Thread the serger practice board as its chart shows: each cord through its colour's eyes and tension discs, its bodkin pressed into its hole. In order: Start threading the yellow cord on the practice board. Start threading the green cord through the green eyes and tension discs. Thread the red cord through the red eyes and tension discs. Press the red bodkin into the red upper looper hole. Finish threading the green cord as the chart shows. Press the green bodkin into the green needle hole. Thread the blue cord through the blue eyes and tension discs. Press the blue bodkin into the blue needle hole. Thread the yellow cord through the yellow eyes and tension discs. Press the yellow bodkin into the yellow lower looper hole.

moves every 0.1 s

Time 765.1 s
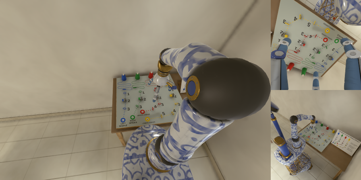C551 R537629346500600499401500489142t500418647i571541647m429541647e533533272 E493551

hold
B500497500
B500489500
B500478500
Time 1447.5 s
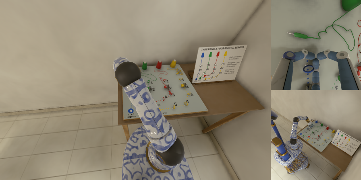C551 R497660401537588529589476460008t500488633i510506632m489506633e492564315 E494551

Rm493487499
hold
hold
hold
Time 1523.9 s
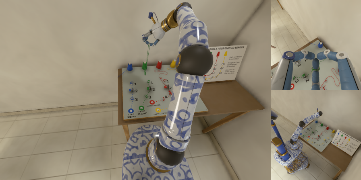C551 R517579412438570537574536557008t500488632i510506632m490505632e543547310 E494551

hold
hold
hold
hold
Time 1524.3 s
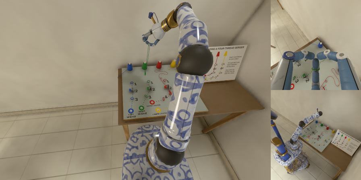C551 R517579412438570537574536557008t500488632i510506632m490505632e543547310 E494551

R502496497500498500500
R504493494499496500500
R506492492499494499500
R508493489500492499500
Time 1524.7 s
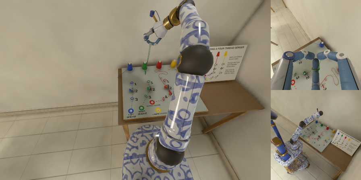C551 R519576409437570532570536562008t500488632i510506632m490505632e544548310 E494551

R509495487500491499500
R510496487499491499500
R509497488499490499500
R509497488500490500500
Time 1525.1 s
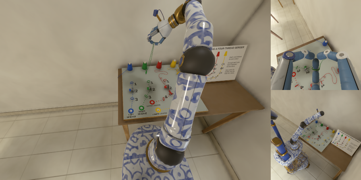C551 R522574403434571522561535571008t500488632i510506632m490505632e547549312 E494551

R509497487500490500500
R509498486499490500500
R509499487499490500500
R510498487500490501500
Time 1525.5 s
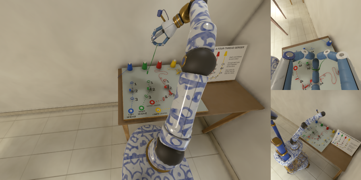C551 R527573397431571512550535579008t500488632i510506632m490505632e550551313 E494551

R510498487500490501500
R509499487499491501500
R508499488499491501500
R508499489500492502500
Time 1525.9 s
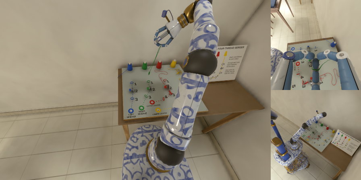C551 R530573391429570503538536585008t500488632i510506632m490505632e553553315 E494551

R505500493500495501500
hold
hold
hold
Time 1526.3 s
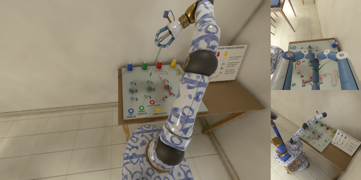C551 R531573390428570501536536586008t500488632i510506632m490505632e554554315 E494551

hold
R500500500
hold
B497500500
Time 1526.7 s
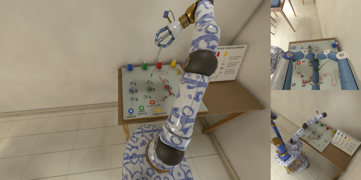C551 R531573390428570501536536586008t500488632i510506632m490505632e554554315 E494551

B488498500
B475496499
B461495499
B451494499
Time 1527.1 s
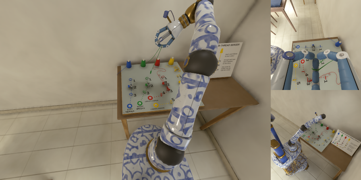C551 R531573390428570500536536586008t500488632i510506632m490506632e553554318 E494551

B445493499
B442493498
B443493498
B449493499
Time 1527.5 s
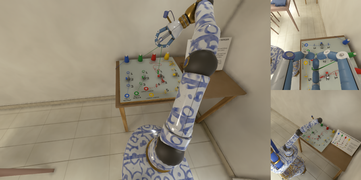C551 R531573390428569501536536586008t500488632i510506632m490506633e553554319 E494551

B457494499
B468496499
B482498499
hold
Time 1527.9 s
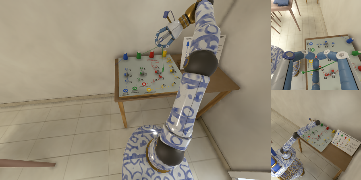C551 R531573390428569501536536586008t500488632i510506632m490506633e554554316 E494551

hold
hold
hold
hold
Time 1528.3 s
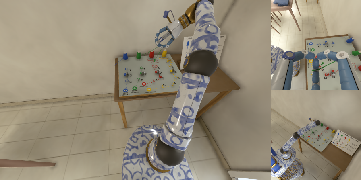C551 R531573390428570501536536586008t500488632i510506632m490506633e554554315 E494551

hold
hold
hold
hold
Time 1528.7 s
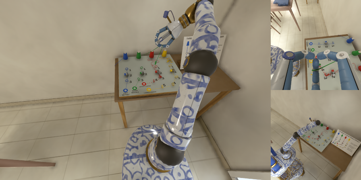C551 R531573390428570501536536586008t500488632i510506632m490506633e554554315 E494551

hold
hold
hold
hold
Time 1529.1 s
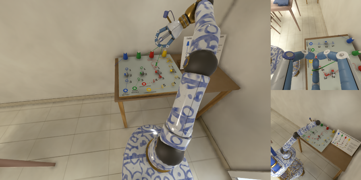C551 R531573390428570501536536586008t500488632i510506632m490506633e554554315 E494551

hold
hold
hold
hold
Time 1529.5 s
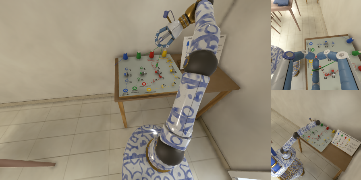C551 R531573390428570501536536586008t500488632i510506632m490506633e554554315 E494551

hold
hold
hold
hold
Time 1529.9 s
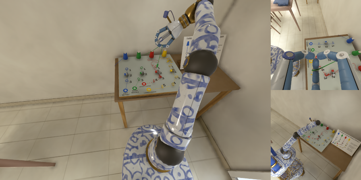C551 R531573390428570501536536586008t500488632i510506632m490506633e554554315 E494551

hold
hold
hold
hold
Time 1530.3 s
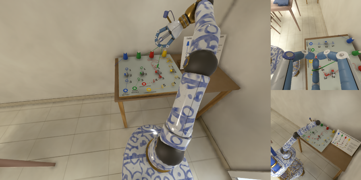C551 R531573390428570501536536586008t500488632i510506632m490506633e554554315 E494551

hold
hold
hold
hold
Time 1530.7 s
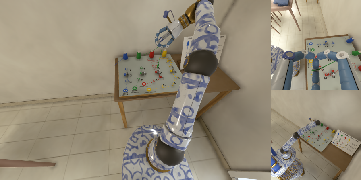C551 R531573390428570501536536586008t500488632i510506632m490506633e554554315 E494551

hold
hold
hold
R500504496500499500500
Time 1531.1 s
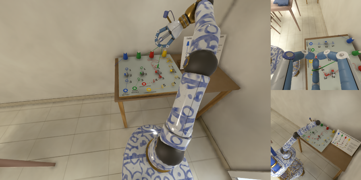C551 R531573390428570501536536586008t500488632i510506632m490506633e554554315 E494551

R501509491500498499500
R501513487500498498500
R501515485500498498500
R502517484500497498500
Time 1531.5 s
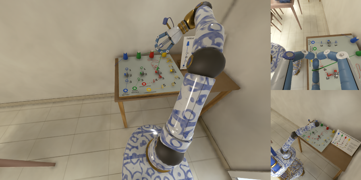C551 R531579384429571498533535587008t500488632i510506632m490506633e552549309 E494551

R503518483500497498500
R502519483500497498500
R501519483500497497500
R502520483500496497500
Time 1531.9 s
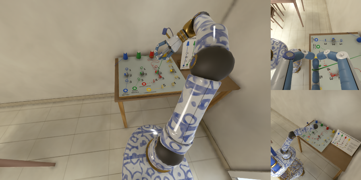C551 R532588376432573495530534589008t500488632i510506632m490506633e551544303 E494551

R502520483500496498500
R502520483500497498500
R502519483
R502520484m500501500
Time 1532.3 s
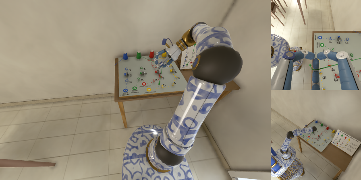C551 R533597369433574493528533590008t500488632i510506632m490506633e549541297 E494551

R502521484
R502521485
R502521485
R502522486m500499500
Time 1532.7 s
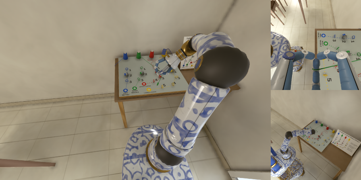C551 R534607362433574493528533590008t500488632i510506632m490507633e548539293 E494551

R502523487
R502523489
R502524489m500499500
R501524490
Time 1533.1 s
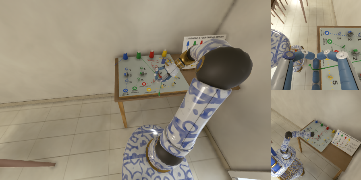C551 R534617357433574493527533590008t500488632i510506632m490506633e548539292 E494551

R501524492500500499500
R501525494
R501526495
R501526496
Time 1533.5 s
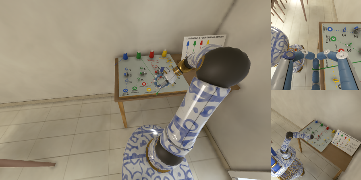C551 R534629354433574493527533590008t500488632i510506632m490506633e550540294 E494551

R501526498
R500526501
R499526502
R499526504
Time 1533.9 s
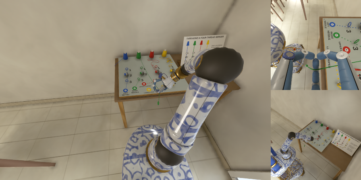C551 R534640354433574493527534590008t500488632i510506632m490506633e553543299 E494551

R499525506
R498524507
R498522507
R499518506
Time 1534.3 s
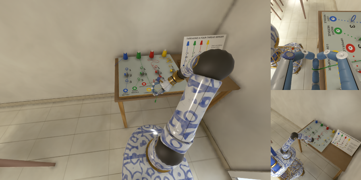C551 R534651358433574493527534590008t500488632i510506632m490506633e556548306 E494551

R499513505
R499507503
hold
hold
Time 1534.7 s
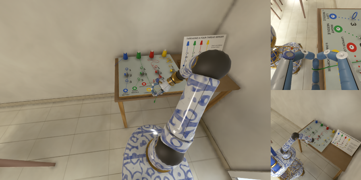C551 R533653359433574493527533590008t500488632i510506632m490506633e556550309 E494551

hold
hold
hold
hold
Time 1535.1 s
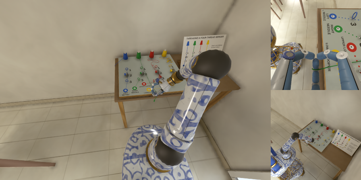C551 R533653359433574493527533590008t500488632i510506632m490506633e556550309 E494551

hold
hold
hold
hold
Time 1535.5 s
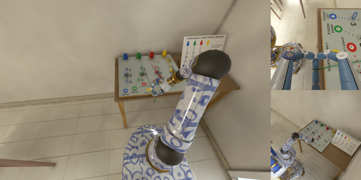C551 R533653359433574493527533590008t500488632i510506632m490506633e556550309 E494551

hold
hold
hold
hold
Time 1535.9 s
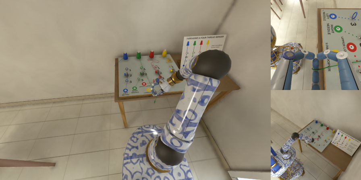C551 R533653359433574493527533590008t500488632i510506632m490506633e556550309 E494551

hold
hold
hold
R500504502t500499500i501501500m499501500
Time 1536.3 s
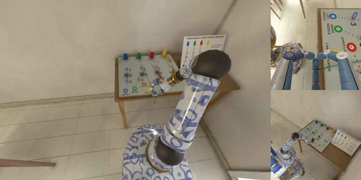C551 R533653359433574493527533590008t500488632i510506632m490506633e556550309 E494551

R500508504t500493500i506503500m494504500
R499510505t500489500i510505500m491506500
R499509504500500499500t500498500i502501500m498501500
R501505502500500496500t500497500i504502500m496502500
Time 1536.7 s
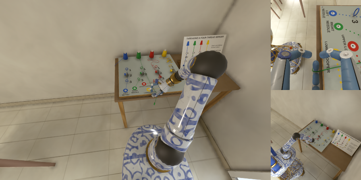C551 R533658360434575492528533590022t500481632i516509632m484510633e557552312 E494551

R502500501501500492500t500493500i507504500m494504500
R502498501502500490500t500486501i512507501m488507501
R501499501501500490500t500485505i515509507m485509507
R501499500501500490500t500484512i512507511m485508512
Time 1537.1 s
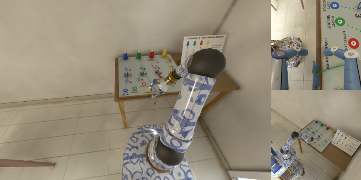C551 R534658361445584494532528591051t500467636i529517636m471517637e553549309 E494551

R502499500501500490500t500489511i510506510m489506511
R502499500501500490500i506504507
R502499501501500490500
R501499500501500490500
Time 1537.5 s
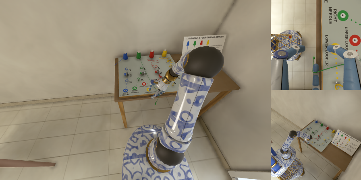C551 R536658361458591495535521591069t500458646i537522645m463522646e548546307 E494551

R501499500501500490500
R501500501501500490500t500499500
R501500501501500490500
R502499500502500490500
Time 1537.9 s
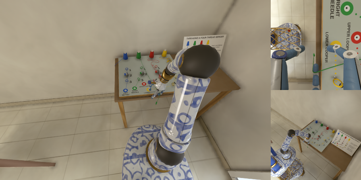C551 R537658361472596497538514591070t500457645i537522646m463522646e542544304 E494551

R502499500502500491500
R501499501501500491500
R501500501501500491500
R500500500500500494500
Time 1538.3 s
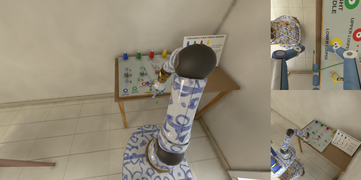C551 R538658362485599499539507592070t500457645i537522646m463521646e538542302 E494551

hold
R501500500500500499500
hold
hold
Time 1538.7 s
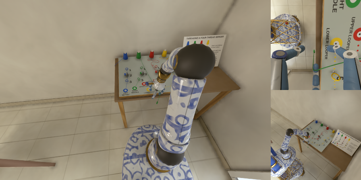C551 R538658362486599498539507592070t500457645i537522646m463521646e537542302 E494551

hold
hold
hold
hold
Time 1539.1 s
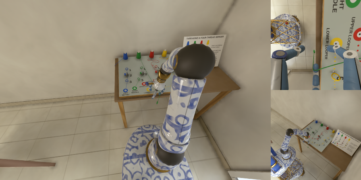C551 R538658362486599498539507592070t500457645i537522646m463521646e537542302 E494551

hold
hold
hold
hold
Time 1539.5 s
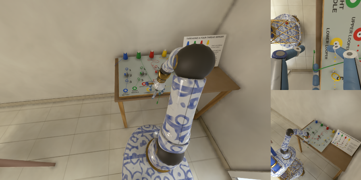C551 R538658362486599498539507592070t500457645i537522646m463521646e537542302 E494551

hold
hold
hold
hold
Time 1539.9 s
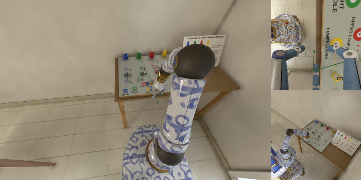C551 R538658362486599498539507592070t500457645i537522646m463521646e537542302 E494551

R498498499501500495500t500496501i504502501m496502501
R497496498501500490500t500492501i507503501m493504501
R495495498501500487500
R496496499501501487500i504502500
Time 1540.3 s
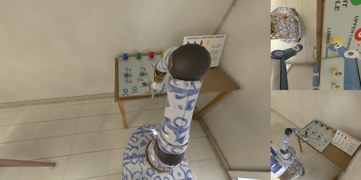C551 R537656361501600500540500592083t500450646i543524647m457525647e533541300 E494551

R496496499502500487500
R496495498502500487500
R496495498501500487500
R496496499501500487500
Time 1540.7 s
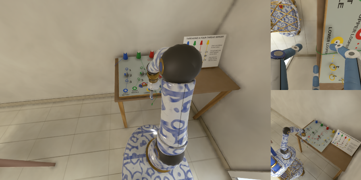C551 R536654360520598502539490591085t500450646i544525646m456525647e526540298 E494551

R496497499501500487500
R496496499502500487500
R496496499502500488500
R496497498501500489500
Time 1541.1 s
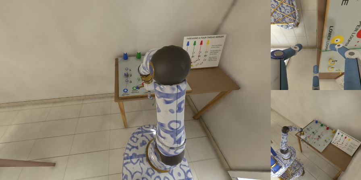C551 R535652360538593504536481591085t500449646i544525646m456525647e520540297 E494551

R498498499501500492500
R499499500
hold
hold
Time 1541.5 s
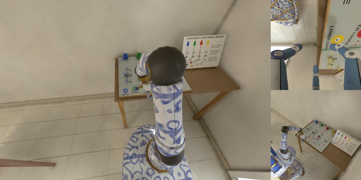C551 R535652360542591505535478591085t500449646i544525646m456525647e518541297 E494551

hold
hold
hold
hold
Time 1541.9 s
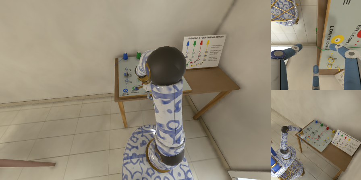C551 R535652360542591505535479591085t500449646i544525646m456525647e518541297 E494551

hold
hold
hold
hold
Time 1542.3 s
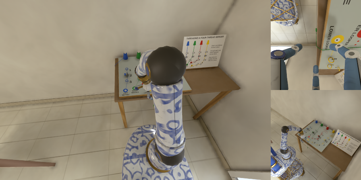C551 R535652360542591505535479591085t500449646i544525646m456525647e518541297 E494551

hold
hold
hold
hold
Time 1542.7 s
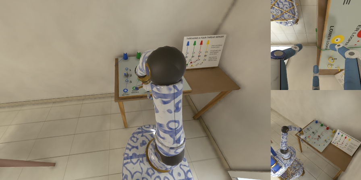C551 R535652360542591505536479591085t500449646i544525646m456525647e518541297 E494551

hold
hold
hold
hold
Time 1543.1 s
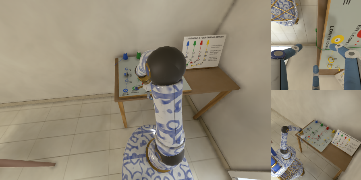C551 R535652360542591505536479591085t500449646i544525646m456525647e518541297 E494551

B496499500
B488498500
B479497500
B470496500
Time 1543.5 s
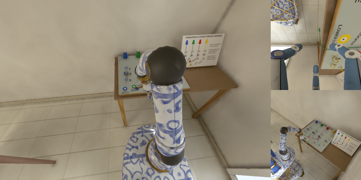C551 R535652360542591505536479591085t500449646i544525646m456525647e517541299 E494551

B461495499
B453494499
B446492500
B441491500
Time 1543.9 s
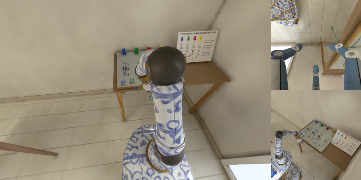C551 R535652360542591505536479591085t500449646i544525646m456525647e517541300 E494551

B437491499
B434491499
B433491500
B433491500
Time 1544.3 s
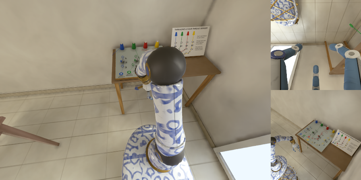C551 R535652360542591505536479591085t500449646i544525646m456525647e517541301 E494551

B435491499
B438492499
B442492500
B448493500
